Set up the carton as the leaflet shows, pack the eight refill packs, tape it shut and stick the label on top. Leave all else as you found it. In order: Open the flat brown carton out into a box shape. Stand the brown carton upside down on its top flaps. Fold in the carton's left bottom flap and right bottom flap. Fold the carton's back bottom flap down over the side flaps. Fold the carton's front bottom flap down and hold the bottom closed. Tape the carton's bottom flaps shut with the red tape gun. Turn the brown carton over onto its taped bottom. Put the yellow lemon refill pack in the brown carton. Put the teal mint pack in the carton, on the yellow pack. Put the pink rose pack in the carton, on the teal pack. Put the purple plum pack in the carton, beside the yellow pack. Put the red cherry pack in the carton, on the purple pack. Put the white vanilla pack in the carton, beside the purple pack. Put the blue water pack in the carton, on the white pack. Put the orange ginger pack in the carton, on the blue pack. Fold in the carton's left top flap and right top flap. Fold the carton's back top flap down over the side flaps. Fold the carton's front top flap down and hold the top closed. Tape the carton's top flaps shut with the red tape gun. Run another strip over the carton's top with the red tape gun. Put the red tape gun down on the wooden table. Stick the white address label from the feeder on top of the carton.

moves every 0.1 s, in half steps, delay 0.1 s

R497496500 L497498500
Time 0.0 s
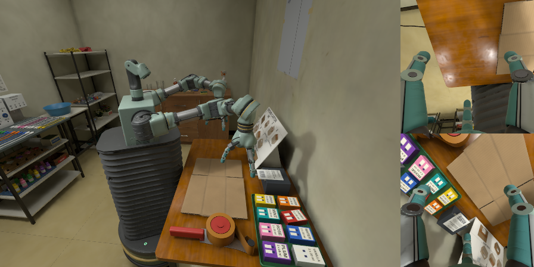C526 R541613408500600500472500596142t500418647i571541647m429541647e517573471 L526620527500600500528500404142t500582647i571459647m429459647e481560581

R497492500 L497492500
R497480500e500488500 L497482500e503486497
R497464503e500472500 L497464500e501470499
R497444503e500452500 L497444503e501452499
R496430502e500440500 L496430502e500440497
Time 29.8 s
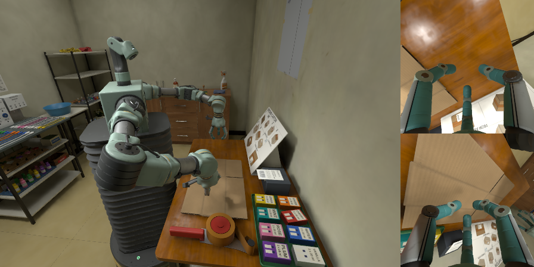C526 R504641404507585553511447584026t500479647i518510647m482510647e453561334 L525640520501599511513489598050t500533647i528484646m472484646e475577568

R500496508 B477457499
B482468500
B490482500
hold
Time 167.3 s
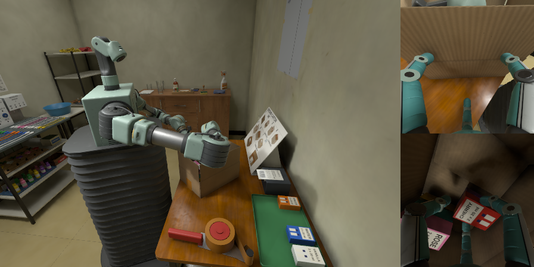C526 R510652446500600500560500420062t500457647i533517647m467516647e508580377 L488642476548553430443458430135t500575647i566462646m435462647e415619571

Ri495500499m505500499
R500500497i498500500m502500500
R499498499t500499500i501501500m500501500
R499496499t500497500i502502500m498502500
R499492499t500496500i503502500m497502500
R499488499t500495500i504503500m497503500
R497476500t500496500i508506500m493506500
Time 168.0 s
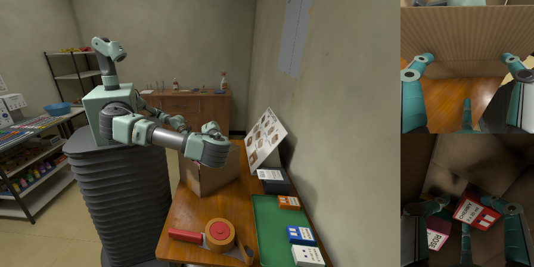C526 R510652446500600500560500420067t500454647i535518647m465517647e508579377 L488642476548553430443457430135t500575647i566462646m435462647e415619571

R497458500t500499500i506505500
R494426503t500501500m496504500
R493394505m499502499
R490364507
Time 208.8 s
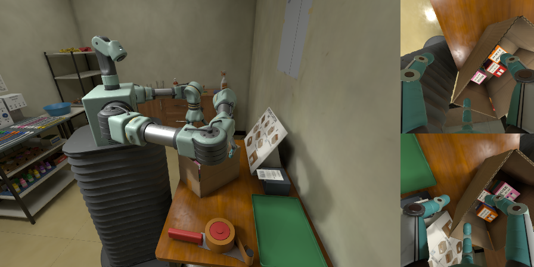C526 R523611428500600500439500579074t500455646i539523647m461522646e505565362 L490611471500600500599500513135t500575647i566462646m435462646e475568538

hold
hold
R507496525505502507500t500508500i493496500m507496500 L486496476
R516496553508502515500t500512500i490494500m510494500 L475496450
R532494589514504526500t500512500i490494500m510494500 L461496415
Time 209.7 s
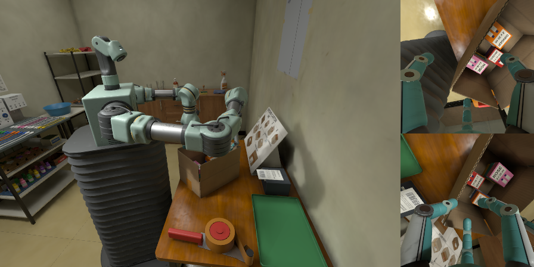C526 R529611445483598509442483580042t500472647i525515647m475514647e510566377 L484611456500600500599500513135t500575647i566462646m435462646e480569524

R548496637520506535500t500505500i495497500m506497500 L480496465
R540496622515504528500t500507497i491494496m509495496 L490496485
R534496602512502519500t500502500i497498500m503499500 L494498495
R522496567t500505498i493496497m507496497
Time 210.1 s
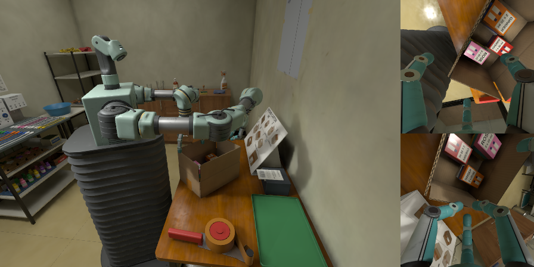C526 R537610468462590520451462578016t500484645i514508645m486508645e512565407 L480611448500600500599500512135t500575647i566462646m435462646e481568516

R510496536504502504500t500513494i483490490m517490490
Rt500499500i499499500m501500500
Rt500506498i492495496m508495496
R496496499t500495504i506504505m494504505
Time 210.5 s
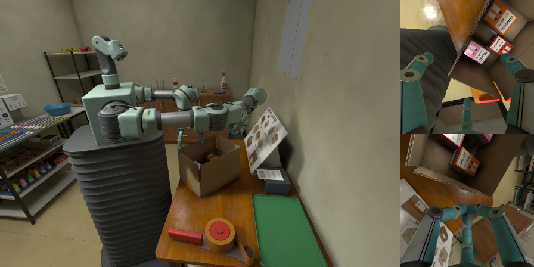C526 R539610475459589522452458577000t500491643i506503642m493503642e512564414 L480611448500600500599500512135t500575647i566462646m435462646e481568516

Rt500501500i497499499m502499499
R497504497t500495502i506504503m495504503 L499504501
R498520496500502500500t500497501 L499516501500502500500
R498536490500504500500 L502532504
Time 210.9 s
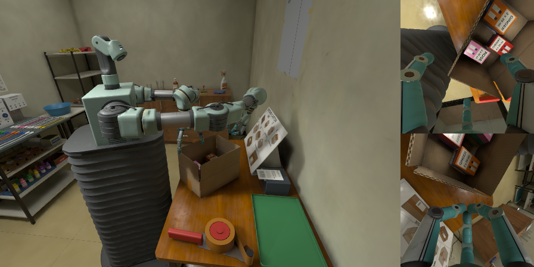C526 R540610475460589523452458578004t500488645i508504644m492504644e512564414 L480611448500600500599500512135t500575647i566462646m435462646e481568516

R495552487t500499501 L505546507500504500500
R488554483499504499500m499500501 L509548508500504500500
R478546480497502500500 L513540512
R466536474493500499500 L516528515
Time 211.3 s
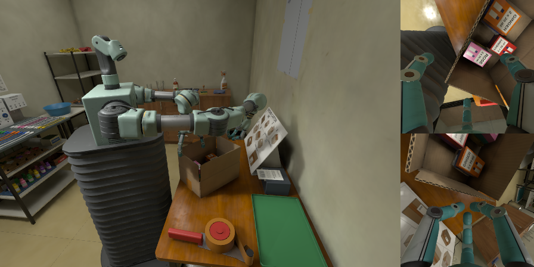C526 R540617473460589523454458578013t500485646i513507646m488507646e512568411 L481617449499600500599501510135t500575647i566462646m435462646e481572517

R455526469490498499500 L518516516
R448528468487498499500 L516508515
R445536468482496499500 L512502511
R449550472479496499500 L507500507
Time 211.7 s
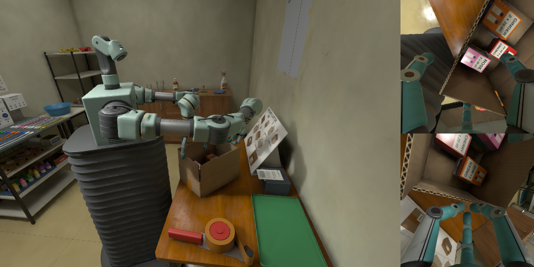C526 R533623468460590519454463580012t500485647i510508645m488507647e512574402 L484621451499600500600501509136t500575647i566462646m434461646e480574520

R461560480476494499500i504499502e495528509 L503500506m501502501
R474566490476494499500e494528530 L503500506
R487564499476494499500i503499502 L503502506m502503501
R499554504479494499500t500496502i503499501 L510504510
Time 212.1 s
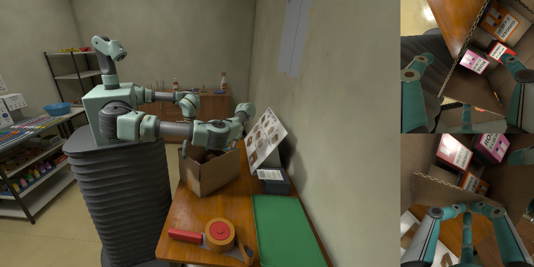C526 R528630465460592508451472583011t500488645i512507646m488507647e511577402 L485622452499600500600501509136t500575647i566462646m433460646e480574520

R505540507 L519510515m503504501
R505528507490498499500t500494503i500501500 L528516523
Rt500492504i498501500 L538526530m504505502
Rt500491504i498501499 L544534532
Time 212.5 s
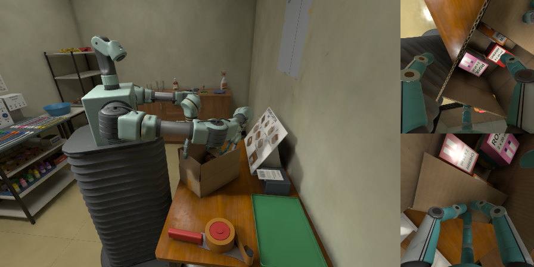C526 R529637465460592499449479584010t500490644i515506647m489507646e511578409 L487623453499600500600501509137t500575647i566462646m432460645e480575522

Rt500491504m497501501 L547546535m506507503
Rt500490504 L544556532m507508503
Rt500490504m496501501 L536564528m508508503
Rt500490504 L526564522m507508503
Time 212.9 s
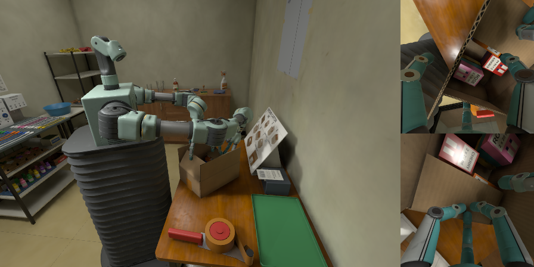C526 R528638466460592497449481584010t500488645i513507647m489507646e510578410 L494629458499600499600501509137t500575647i566462646m433460646e478577526

Rt500490504m496501501 L517558513
Rt500490504m496501502 L510546507503500497500
Rt500489504
L503514503m506506502
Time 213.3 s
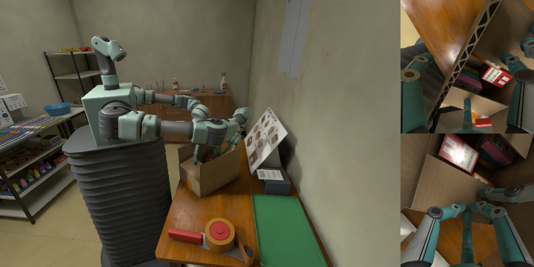C526 R528638466460592497449480584011t500487646i513507646m488507646e510578410 L498638461499600499600501509135t500575647i566462646m434462646e477583528

Rt500489504m496502502
Rt500489504
Rm496502502 Lm505504502
Rt500490504m495502502
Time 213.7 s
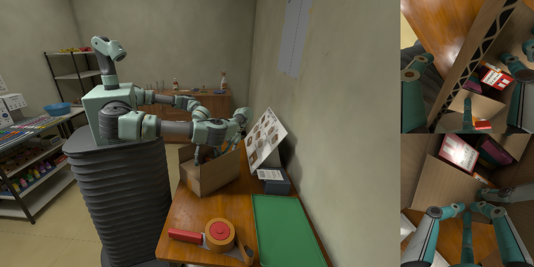C526 R529638466461592498449480584013t500485646i513507646m488507646e511578410 L498639461500600499600500509134t500575647i566462646m435464647e476583528

Rt500490504 Li499500500m505503502
hold
Rt500491504 Lm504503501
R501504499t500487503i503502500m493503501 Lm504502501
R507490501t500477502i510506500m484508501
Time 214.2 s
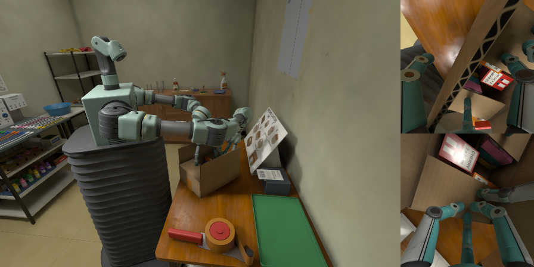C526 R529638466461592498449480584014t500485647i513507646m487508647e511578410 L498639461500600500600500509133t500575647i565462647m435464647e476583528

R514470505t500468501i517510500m475514500 L497502500501498499500
R523444508t500462498i519511500m470516498 L497502500501496499500i501499500
R526420508t500471496m482510498 L496502502501494499500t500501500m503502501
R527400503503502500500t500499498m497502499 L496504502501494501500
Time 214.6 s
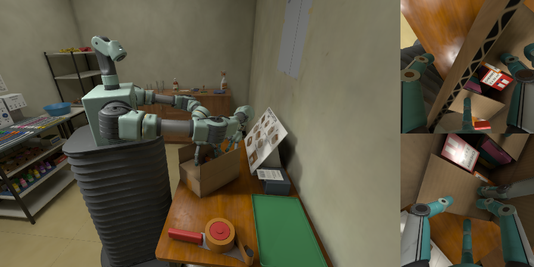C526 R531635466461592497449481584061t500455648i527516647m466519647e511576412 L498639461500600499600500510133t500575647i565462647m436463647e476583528

R525394493503508500500t500513501m506498501 L494504503501494501500m502502501
R526402475506518503500t500515501m507497501
R525418455507530507500t500509501 L496502502501496501500m501502500
R526442431509540508500 Li500501500
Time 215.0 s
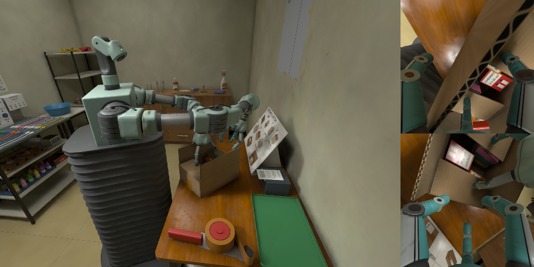C526 R535619466460592500452479585068t500456646i534520646m464521646e512565413 L498639461500600499599500512135t500577646i566462646m436462647e476584528

R524464413510546512500 Lt500499500
R523480399510550512500 Lt500498500
R524490392510550515500 Lm500502501
R521496389512550517500 Lt500498501
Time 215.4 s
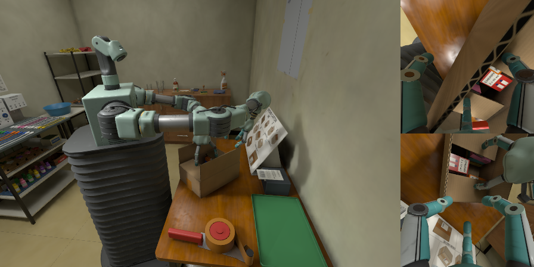C526 R540612454457589514474473593064t500461647i534520646m465520646e513564398 L498639461500600499599500513135t500577646i566462646m436462647e476584528

R517500390512550519500
R500508397511550521500e476550396 Lt500497501m499503500
R484518406509550522500e468560394
R459534418509548525500 Lt500497501
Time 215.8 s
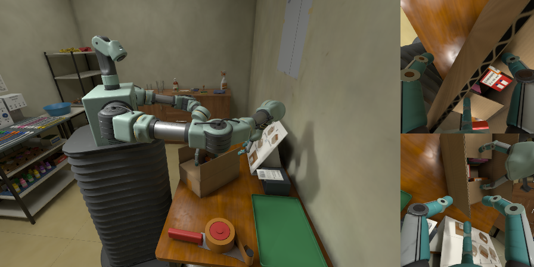C526 R543612438455583532503466594064t500460647i534520646m465520646e510569380 L498639461500600499599500513135t500577646i566462646m436462647e476584528

R441546429511546526500 Lm499502500
R430556438509542525500
R429558447508538524500 Lt500497501
R434554463505528518500
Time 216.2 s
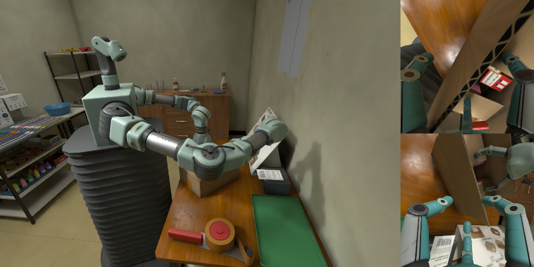C526 R536618426455575548532463587064t500460647i534520646m465520646e502582361 L498639461500600499599500513135t500576647i566462646m435463647e476584528

R441546481505520513500
R449534505 L497504500
R457526523499504501500 L499504499t500496501m499501500
R460524534 L498504496
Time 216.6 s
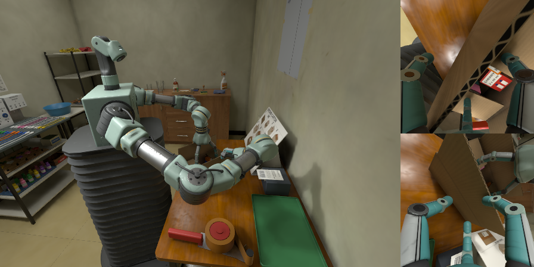C526 R526627421456570556546464581064t500460647i534520646m465520646e493591351 L498639461500600499599500513135t500576647i566462646m435463647e476584528

R462526538496500496500 L498502496
R462536535496500496500 L498502496
R460546531494500495500i503501501 Li499500500m499501500
R464556524491500495500i505502502
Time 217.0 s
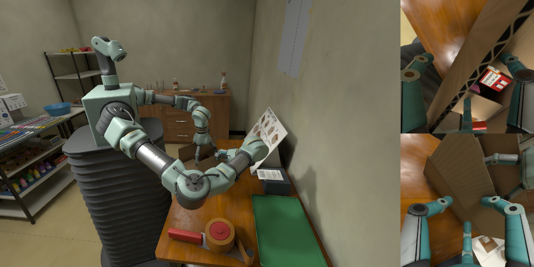C526 R521630426457571556546465581061t500460647i531519645m465520646e491595350 L499639461500600500599500514134t500575647i566462646m435462647e476584528

R468562514491498495500i506501503 Lt500498500
R477560504491498495500i506500503 L494502500
R486558495491498495500i503497502 L493502502t500499500
R484558496i500494501 L493502505i500499500
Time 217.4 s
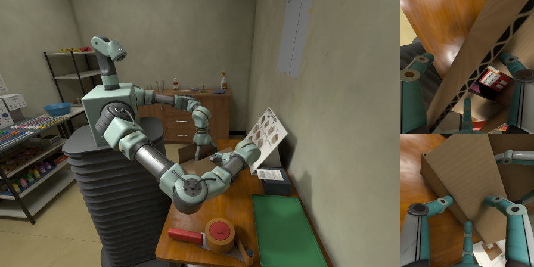C526 R518638428461574554546465582067t500460647i539526648m470524644e488599349 L499639461500600500599500514134t500574647i565463647m435463647e476584528

R484554499492496500500i496491500m492494504 L493502505
R483546503i493490499m487490505
Ri491489499m494495502 Lt500499501i501500500
Ri490488499m500499500
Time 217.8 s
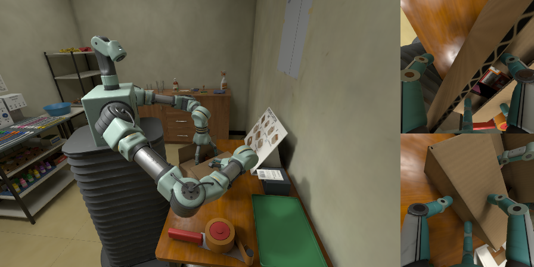C526 R517644427461575553546466582071t500460647i542526648m465520647e487601350 L498639461500600499599500513135t500575646i565462647m433464646e476584528

Ri489488498m502501500 Lm501499501
Ri488487498 Lm502499501
Ri488486497 Lt500499500
Ri487486497 Lm503498501
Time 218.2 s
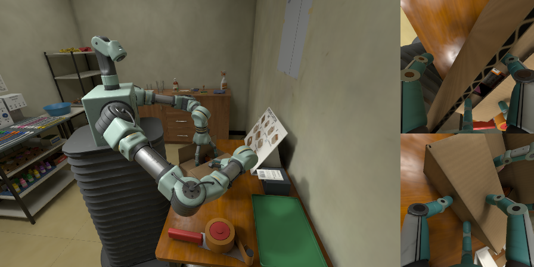C526 R517645428460575552545467583069t500460647i540524647m464520647e488601350 L498639461500600499599500514136t500575647i566462646m433464647e476584528

Ri486487497
Ri486488496m501500499 Lm503498501
Ri485488496 Lm504498500
R497506497m502500499
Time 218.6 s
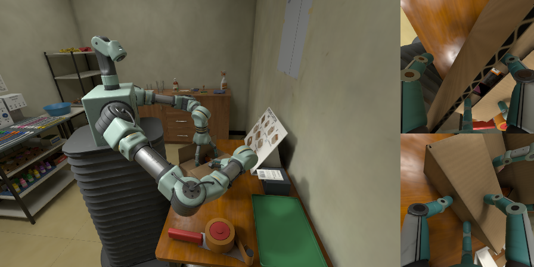C526 R517645428460576552545467583067t500460647i539521647m464520647e488601350 L498639461500600499599500514136t500575647i566462646m433463647e476584528

Ri485489497
Rm502501500
Ri485490497 Lt500499500m503500501
Ri485491496 L494504500501500501500
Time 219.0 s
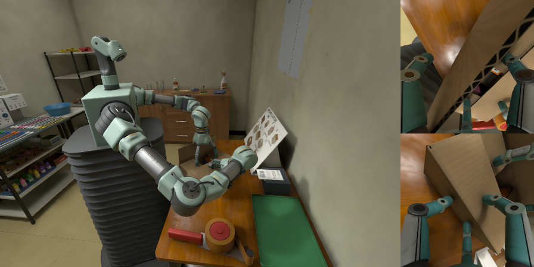C526 R517645428460576552545467583065t500460647i537519647m464520646e488601350 L498639461500600499599500514136t500575647i566462646m434461646e476584528

Ri485491496m503500500
Ri485491496 L496500502
L496482502t500499501m503501501e501496499
Ri485492496m503500500 L494462500
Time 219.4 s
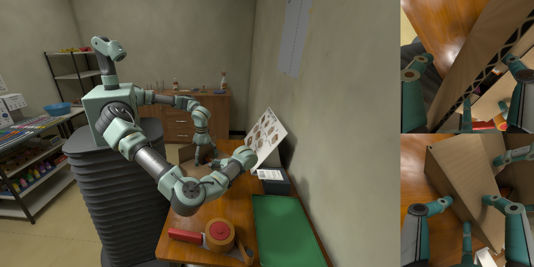C526 R516645428460576552545467583065t500460647i536519646m464520646e487601350 L498639461501600499599500514136t500576646i566462646m434462647e476584528

Ri484492496 L491438489
L489418474m499500500
Ri484493496m504500500 L485414451t500501499
L485422437500502500500m498500499
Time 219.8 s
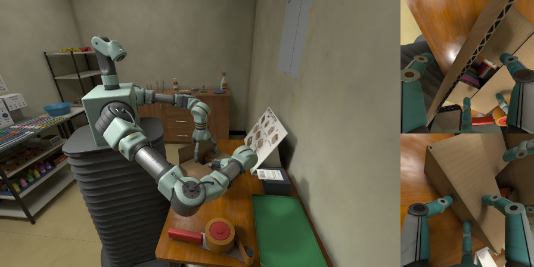C526 R516645428460576552545467583065t500460647i536519646m464520646e487601350 L498632460500600500599500514134t500575647i566462646m437462647e477580527

Ri483493496 L492440430
L500460435
L512484443
Rm505500500 L522502452
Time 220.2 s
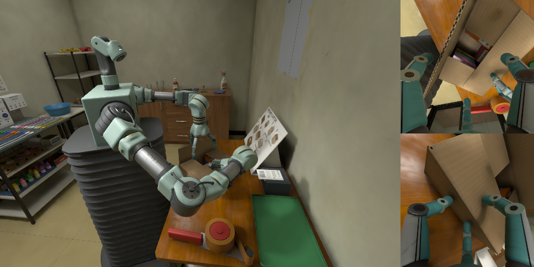C526 R516645427460576552545467583065t500460647i535519646m465520647e487601350 L496622450500600500599500513135t500576646i566462646m435462647e481572518

Ri483493497 L527520457
L527530459i496501501
Ri483494496 L523542461i492503502
Ri483494496m505500499 L519550465i488505504
